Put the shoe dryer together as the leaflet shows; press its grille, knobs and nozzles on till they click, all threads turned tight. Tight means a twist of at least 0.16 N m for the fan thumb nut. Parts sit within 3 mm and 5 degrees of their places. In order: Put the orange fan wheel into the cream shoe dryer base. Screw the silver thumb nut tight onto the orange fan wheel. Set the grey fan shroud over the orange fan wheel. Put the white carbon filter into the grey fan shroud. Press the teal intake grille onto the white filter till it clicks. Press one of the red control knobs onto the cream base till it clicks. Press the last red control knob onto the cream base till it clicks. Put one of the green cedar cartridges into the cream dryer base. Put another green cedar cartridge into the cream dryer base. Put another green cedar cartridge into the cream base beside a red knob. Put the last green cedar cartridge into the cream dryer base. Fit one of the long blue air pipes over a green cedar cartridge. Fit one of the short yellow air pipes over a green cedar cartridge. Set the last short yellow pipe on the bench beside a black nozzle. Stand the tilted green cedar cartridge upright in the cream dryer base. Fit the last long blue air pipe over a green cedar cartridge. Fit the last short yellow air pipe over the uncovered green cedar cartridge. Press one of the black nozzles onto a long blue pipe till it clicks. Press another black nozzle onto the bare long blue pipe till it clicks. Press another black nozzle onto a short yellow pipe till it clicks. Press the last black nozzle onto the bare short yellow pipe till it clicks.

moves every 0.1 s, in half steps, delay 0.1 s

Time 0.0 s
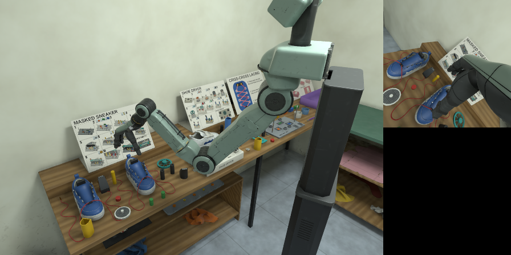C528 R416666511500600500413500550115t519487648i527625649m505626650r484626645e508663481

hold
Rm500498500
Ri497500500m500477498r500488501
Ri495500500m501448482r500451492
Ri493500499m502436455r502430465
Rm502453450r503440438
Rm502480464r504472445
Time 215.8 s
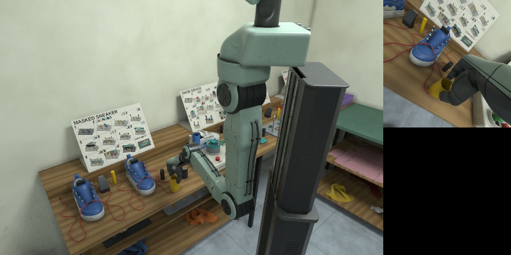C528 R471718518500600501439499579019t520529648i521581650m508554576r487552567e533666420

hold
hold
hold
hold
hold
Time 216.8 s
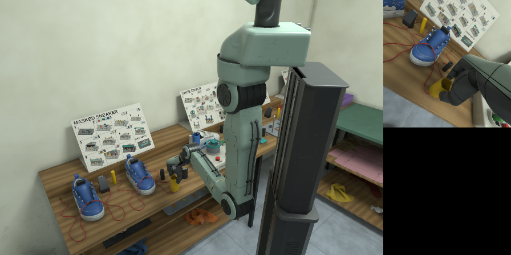C528 R471718518500600501439499579019t520529648i521581650m508554576r487552567e533666420

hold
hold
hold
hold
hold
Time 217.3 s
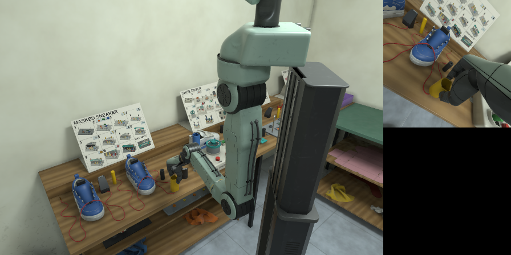C528 R471718518500600501439499579019t520529648i521581650m508554576r487552567e533666420

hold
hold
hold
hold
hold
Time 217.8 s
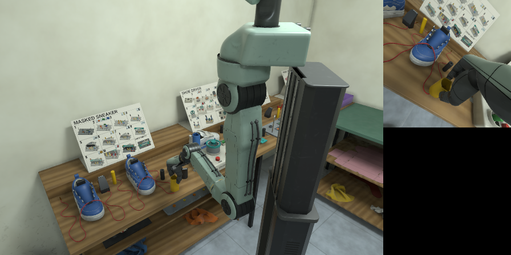C528 R471718518500600501439499579019t520529648i521581650m508554576r487552567e533666420

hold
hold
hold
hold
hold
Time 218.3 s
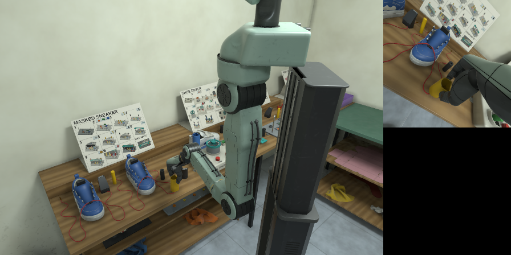C528 R471718518500600501439499579019t520529648i521581650m508554576r487552567e533666420

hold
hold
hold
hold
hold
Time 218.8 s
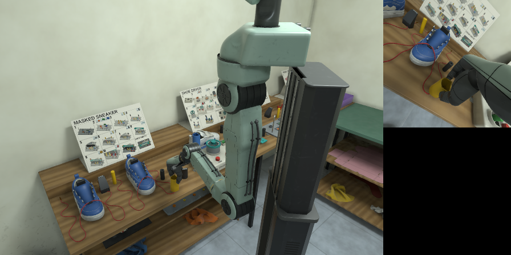C528 R471718518500600501439499579019t520529648i521581650m508554576r487552567e533666420

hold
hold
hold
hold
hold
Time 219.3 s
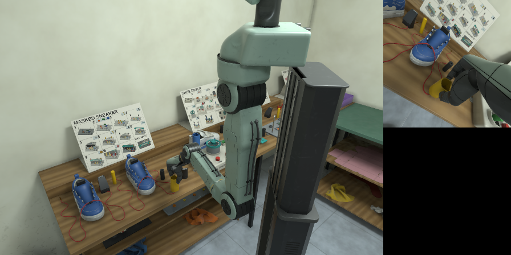C528 R471718518500600501439499579019t520529648i521581650m508554576r487552567e533666420

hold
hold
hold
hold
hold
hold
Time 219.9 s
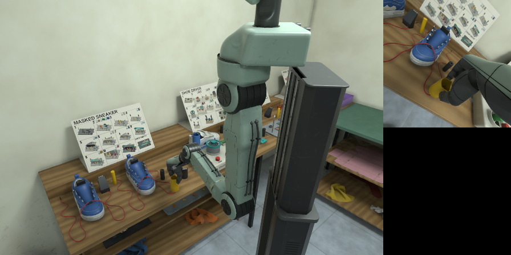C528 R471718518500600501439499579019t520529648i521581650m508554576r487552567e533666420

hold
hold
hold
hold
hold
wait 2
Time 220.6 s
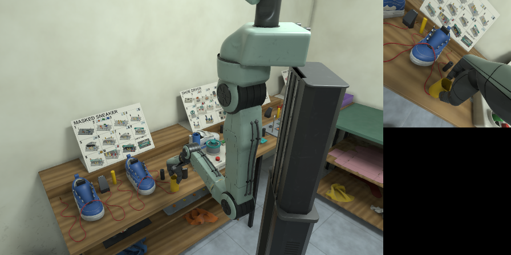C528 R471718518500600501439499579019t520529648i521581650m508554576r487552567e533666420

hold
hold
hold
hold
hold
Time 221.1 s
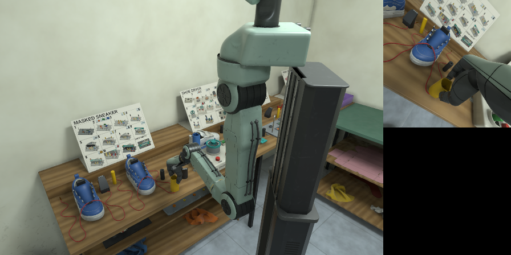C528 R471718518500600501439499579019t520529648i521581650m508554576r487552567e533666420

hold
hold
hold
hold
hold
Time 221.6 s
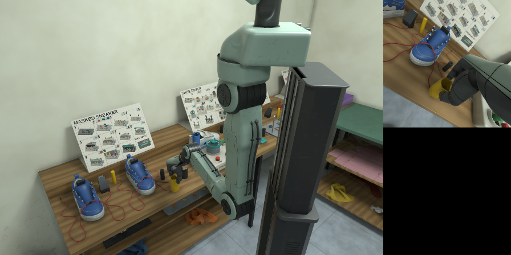C528 R471718518500600501439499579020t520528648i521580650m508554576r487552567e533666420

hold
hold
R500492503
R504480505
R516482512501500498500
R531488515504500498500
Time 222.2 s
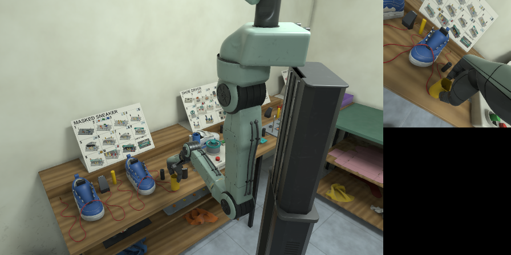C528 R471715518500600501439499579020t520529648i521581650m508554576r487552567e533666421

R539498518504500498500
R539508518502500497500
R527514515
R511516508
R505516504
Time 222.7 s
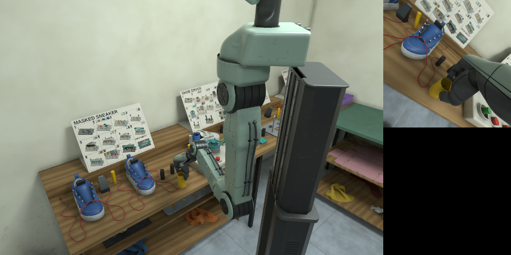C528 R480716523502600503438499579020t520529648i521581650m508554576r487552567e532666420

R502512501501500498500
hold
R498502499
hold
hold
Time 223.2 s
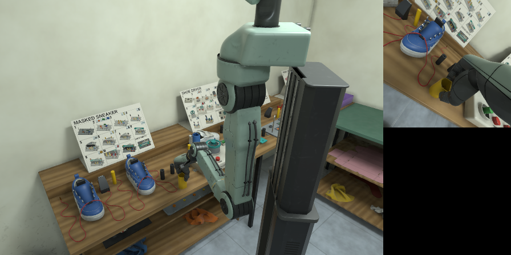C528 R480718523503600504439498579020t520528648i521581650m508554576r487552567e532666420

Rt502514497i502485496
R501500498t501505499i501495499
Rt500499500i500501500
R500500500
Rt500499500i500501500
hold
R500496500t500497500i500503500
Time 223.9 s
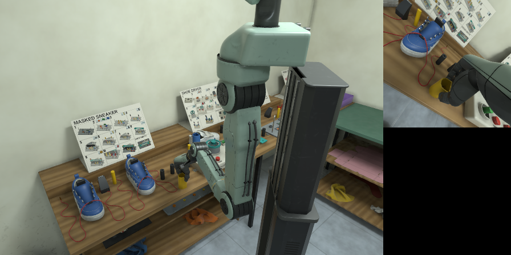C528 R481718523503600504439499579023t520526649i520583650m508554576r487552567e532666420

R500486500t499493500i499508500m500499504r500498504
R500460500499500502500t499491500i499511500m500499508r500497507
R500436500496502505500t500494500i499508500m500498509r500497509
R503424502491508513500t500498500m499500507r500499507
R505422504483514523500m499500505r500500505
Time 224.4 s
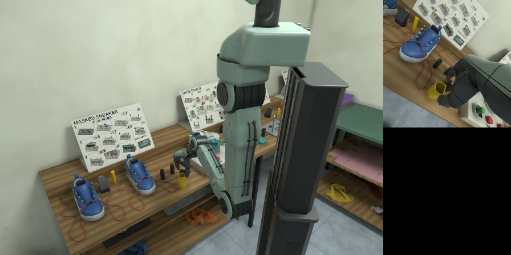C528 R480708523499600502440498580036t519518649i519593650m508552585r487549575e532666421

R506424505480516527500m500501504r500500503
R511424508480516527500
R522428514481516529500r500500501
R531438518484516528500r500500501
R538460523485512524500
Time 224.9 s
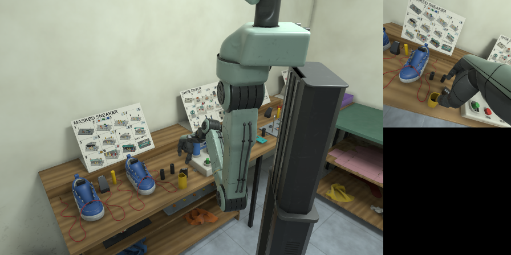C528 R483687525473595488453498588036t519518649i519594650m508553589r487549579e529667428

R537480524489510519500
R524492515
hold
R500500500500500500500
hold
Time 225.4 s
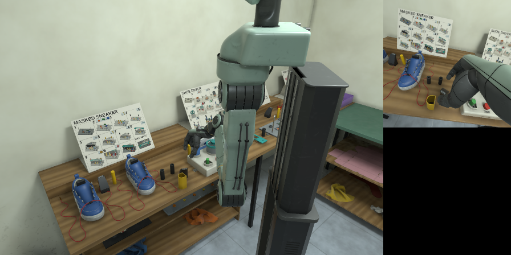C528 R489682529461591484459498591036t519518649i519594650m508553589r487549580e529666433

hold
hold
B500500504
B500500512
B500500520
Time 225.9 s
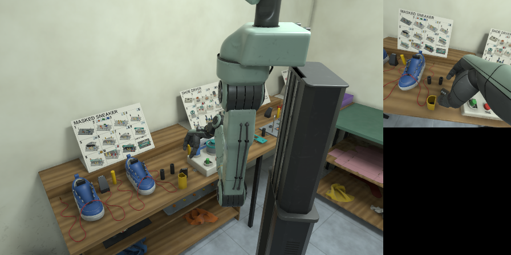C528 R488682528461591484458498591036t519518649i519594650m508553589r487549580e529666433

R498500499 B500500528
B500500535
R498500499 B500500542
B500500548
B500500553
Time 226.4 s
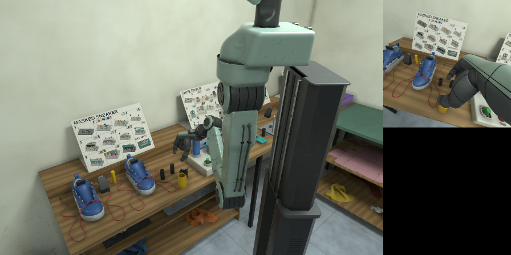C528 R475682519464591479446498584036t519518649i519594650m508553589r487549580e528666430

B500500557
B500500561
B500500564
B500500565
B500500565
